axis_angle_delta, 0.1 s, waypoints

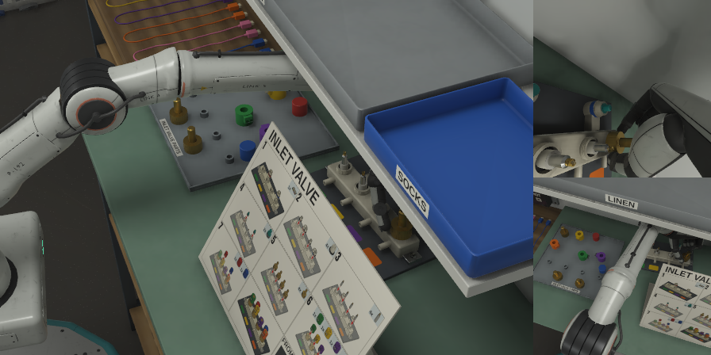R 839 -161 63, -21 -51 -84, 91 -41 2, 21, tips 20 36 177, 23 93 178, 9 64 89, -14 61 79, -31 59 72. Base. Camera 407 -1131 1130, 14 72 -68, 98 -22 -3

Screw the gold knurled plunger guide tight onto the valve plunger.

position: 0.0 0.1 0.0; rotation: -0.40 0.11 0.91 16.5; gripper: 2.7; thumb: 0.0 -0.5 0.0; index: -0.1 0.6 0.0; middle: 0.0 -0.1 0.5; ring: 0.0 -0.1 0.2; little: 0.0 -0.1 0.2
base: 0.0 0.0 0.0
